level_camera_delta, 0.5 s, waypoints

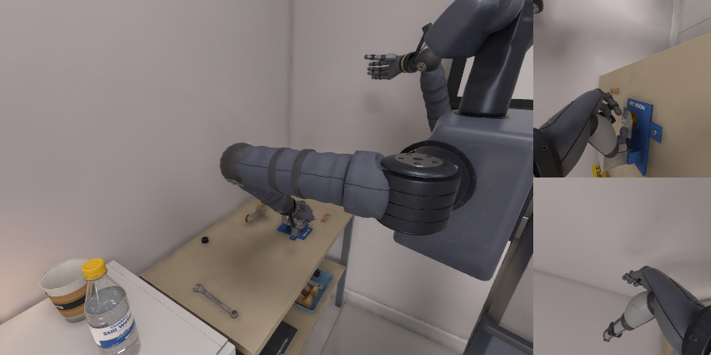R 395 -8 1093, -86 -6 50, 47 26 84, 96, tips 15 -12 123, 21 106 124, 4 106 125, -13 107 122, -28 104 102. L 119 575 869, -14 84 53, -95 3 -30, 14, tips 17 -26 106, 17 -67 108, 6 -44 73, -10 -39 63, -21 -39 57. Base. Camera 603, -1 39 92, 100 1 0

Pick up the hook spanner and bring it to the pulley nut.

R500500500 L500490500500500500501t500500500i500500500m500500501r500499502l500500502 B500500500
